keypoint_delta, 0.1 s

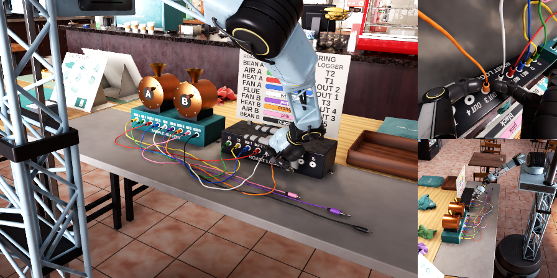R 251 535 1207, -18 71 68, -69 -58 43, 19, tips 0 -22 158, 30 125 157, 0 20 160, -30 124 158. Base. Camera 586, 1 36 93, 100 -3 0

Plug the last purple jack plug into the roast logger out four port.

R500486480497497502504502498t500501500i500500500m500500500r500501500 B500500500
